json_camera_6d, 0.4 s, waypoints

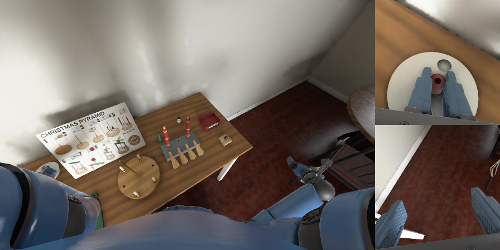R 584 204 731, 38 -16 91, 87 40 -29, 94. L -807 263 789, -72 -3 70, 51 -70 50, 20. Base. Head 3 54. Camera 826, 0 -58 -81
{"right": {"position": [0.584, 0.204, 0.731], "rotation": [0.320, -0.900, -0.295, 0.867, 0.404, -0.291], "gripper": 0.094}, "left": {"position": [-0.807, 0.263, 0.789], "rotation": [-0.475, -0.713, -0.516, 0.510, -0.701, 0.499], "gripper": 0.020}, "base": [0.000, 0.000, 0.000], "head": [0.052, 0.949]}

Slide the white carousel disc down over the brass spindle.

{"right": {"position": [0.585, 0.204, 0.732], "rotation": [0.320, -0.900, -0.295, 0.867, 0.404, -0.291], "gripper": 0.094}, "left": {"position": [-0.795, 0.233, 0.726], "rotation": [-0.484, -0.730, -0.482, 0.547, -0.682, 0.485], "gripper": 0.000}, "base": [0.000, 0.000, 0.000], "head": [0.051, 0.949]}
